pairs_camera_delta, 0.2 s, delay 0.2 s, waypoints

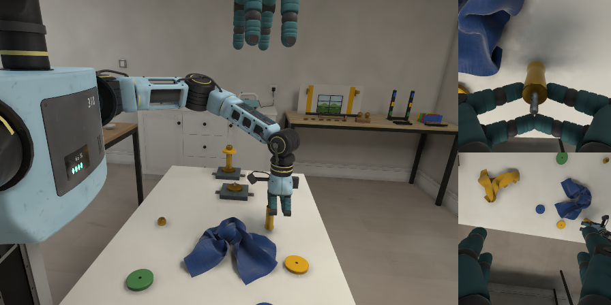R 37 -142 337, -3 95 32, -8 -32 94, 112, tips 19 -66 131, 19 66 131, -19 66 131, -19 -66 131. L 138 182 795, -3 95 32, 7 -32 95, 16, tips 19 16 108, 19 -16 109, -19 -5 103, -19 5 103. Base. Camera 475, 3 -95 -32

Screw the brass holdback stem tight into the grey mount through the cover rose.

R: position x=+0 y=+0 z=+0 rotation rx=-0.1 ry=+0.1 rz=-0.1 | L: position x=-50 y=-69 z=+100 rotation rx=+0.9 ry=-28.6 rz=-9.4 grip=-15 thumb thumb_x=+0 thumb_y=-9 thumb_z=-5 index index_x=+0 index_y=+15 index_z=-10 middle middle_x=+0 middle_y=+3 middle_z=-2 ring ring_x=+0 ring_y=-3 ring_z=-2 | base forward=+0 left=-1 turn_left=+0.0
